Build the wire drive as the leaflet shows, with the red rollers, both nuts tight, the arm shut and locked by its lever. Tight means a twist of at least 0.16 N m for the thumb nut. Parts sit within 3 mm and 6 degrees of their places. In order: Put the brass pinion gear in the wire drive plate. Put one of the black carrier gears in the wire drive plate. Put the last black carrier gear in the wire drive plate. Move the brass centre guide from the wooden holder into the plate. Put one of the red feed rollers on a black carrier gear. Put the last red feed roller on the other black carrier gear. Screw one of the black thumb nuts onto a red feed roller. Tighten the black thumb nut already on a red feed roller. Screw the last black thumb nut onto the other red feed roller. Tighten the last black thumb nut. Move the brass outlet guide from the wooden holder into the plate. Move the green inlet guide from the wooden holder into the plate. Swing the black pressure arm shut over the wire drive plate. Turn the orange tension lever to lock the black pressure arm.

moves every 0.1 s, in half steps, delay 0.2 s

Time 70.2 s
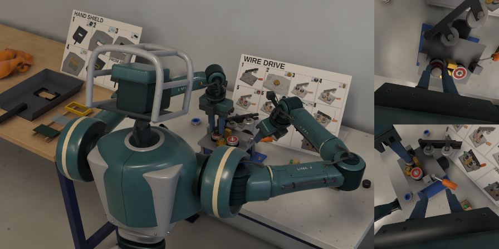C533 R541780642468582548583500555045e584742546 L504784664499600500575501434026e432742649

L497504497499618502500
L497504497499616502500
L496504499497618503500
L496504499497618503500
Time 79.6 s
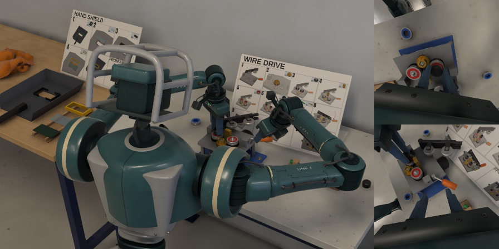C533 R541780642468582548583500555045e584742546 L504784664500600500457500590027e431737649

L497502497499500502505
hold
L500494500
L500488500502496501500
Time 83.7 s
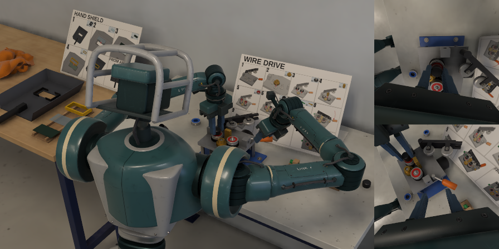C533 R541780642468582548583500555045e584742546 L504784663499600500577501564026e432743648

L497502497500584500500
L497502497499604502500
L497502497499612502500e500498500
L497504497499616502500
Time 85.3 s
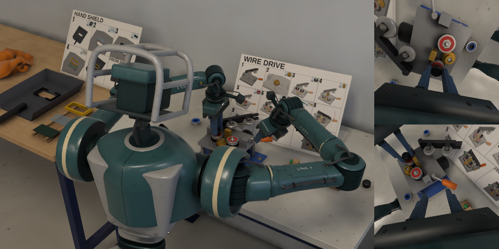C533 R541780642468582548583500555045e584741546 L504784664499600500442500419026e431738649

L497504497496616502500
L497504497497618503500
L497504497497618503500
L497504497497618503500e501502498
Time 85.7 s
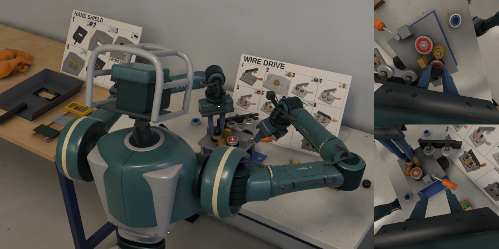C533 R541780642468582548583500555045e584741546 L504784664500600500401500486026e431737649

L497504497497616503500
L497504497499612502500
L497504497499596502500
L497504497499574502500
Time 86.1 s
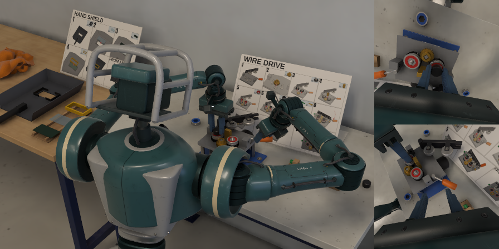C533 R541780642468582548583500555045e584742546 L504784664500600500423500563026e431736649

L497504497500542503500
hold
hold
L497504497499502502510
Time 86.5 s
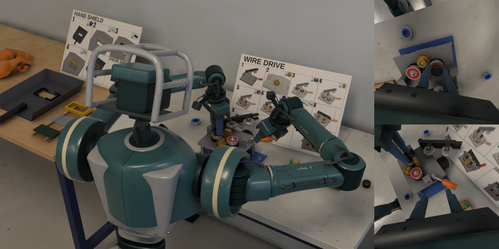C533 R541780642468582548583500555045e584741546 L504784664500600500456500590026e431736649

L497504497499502502505
hold
L497504497500500503500
hold
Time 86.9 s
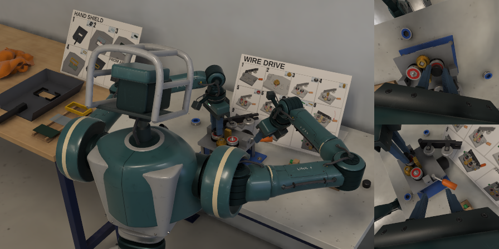C533 R541780642468582548583500555045e584741546 L504784664500600500457500590026e431736649

hold
hold
hold
L499498502
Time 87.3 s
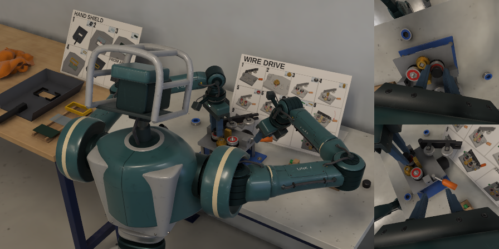C533 R541780642468582548583500555045e584742546 L504785663499600500457500590031e431736649

L500492500
L500486500500496500500
L500486500500474500500
L500490500500446500500
L500496500500416500500
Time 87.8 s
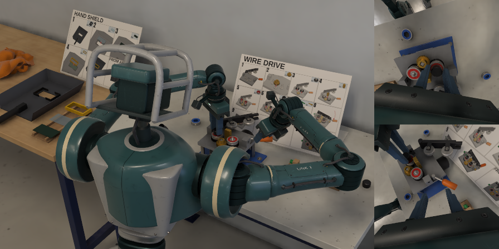C533 R541780642468582548583500555045e584741546 L504783663499600500451500587031e431735649

L502500501502396501500
L500502500502386501500
L500500500503382500500
L500500500503382500500
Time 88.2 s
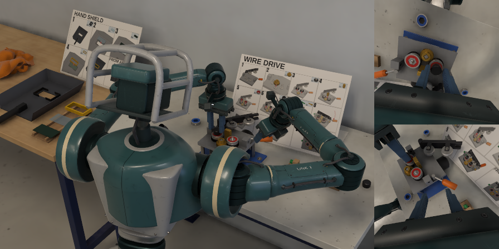C533 R541780642468582548583500555045e584741546 L504782663498600499411499546031e431735649

L500500500501382498500e497510500
L500500500500382500500
L500500500500380500500
L500502500502382501500
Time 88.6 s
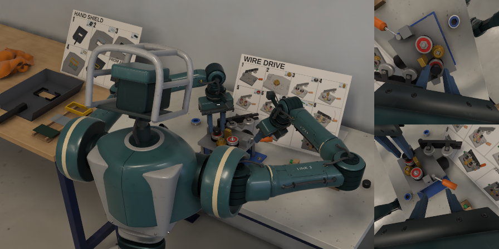C533 R541780642468582548583500555045e584741546 L504782663499600499411499455031e431736649

L500500500502384501504
L500500500502382501500
L500500500503382500500
L500500500503382500500
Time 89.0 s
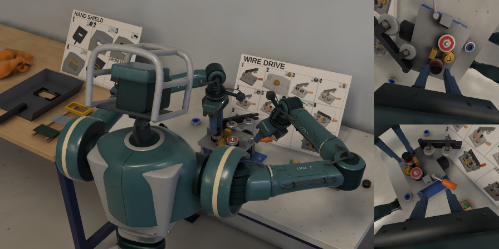C533 R541780642468582548583500555045e584741546 L504782663498600499464499407035e431737649

L500502500501386498500
L500510500500404500500
L500516500500428500478
L500514500500458500500
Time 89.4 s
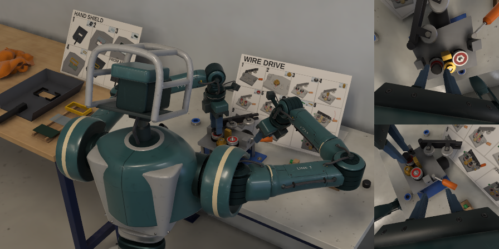C533 R541780642468582548583500555045e584741546 L504783663499600500543500410035e431738649

hold
hold
hold
hold
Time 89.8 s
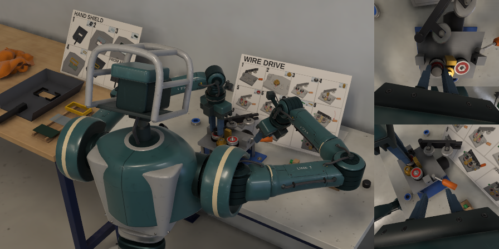C533 R541780642468582548583500555045e584741546 L504785663499600499565500424027e431739649

L500502500500526500500
L500502500500554500500
L500502500500586500500
L500502500500606500500
L500502500497614500500
